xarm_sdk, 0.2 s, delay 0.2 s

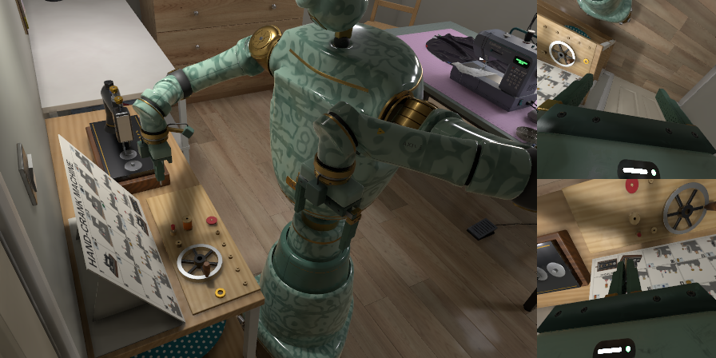R 425 -245 203, 1 1 -100, 20 98 1, 4. L 338 258 381, 0 0 -100, 0 100 0, 110. Base. Camera 802 599 940, -53 -57 -63, -77 64 7
right.set_servo_cartesian([424.7, -245.1, 203.3, 179.2, 0.6, 168.6])
right.set_gripper_position(30)
left.set_servo_cartesian([338.4, 258.1, 381.0, -180.0, 0.2, 180.0])
left.set_gripper_position(850)
base.move(0.0, 0.0, 0.0)

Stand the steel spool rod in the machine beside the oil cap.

right.set_servo_cartesian([416.1, -326.0, 261.6, 179.2, 0.6, 168.6])
right.set_gripper_position(2)
left.set_servo_cartesian([338.3, 258.1, 381.2, -180.0, 0.3, 180.0])
